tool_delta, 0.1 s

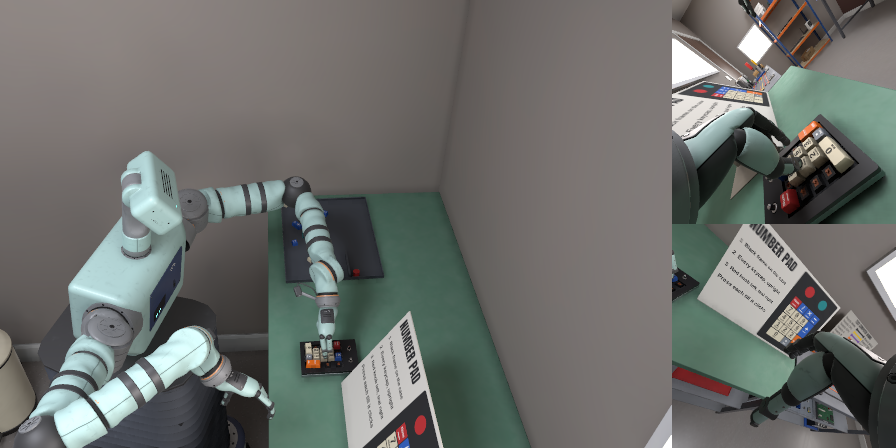R -150 1107 750, 0 100 0, 98 0 -21, 81, tips 13 -10 103, 18 89 104, 3 90 105. L 7 1280 1039, 2 98 -20, -10 20 98, 12, tips 13 -23 104, 13 -57 105, 5 -37 62. Camera 1331, 2 63 77, 100 -3 0

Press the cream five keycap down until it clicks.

R500500500500500500500t500500500i500500500 L501502509500500500501t500500500i500500500m500500500
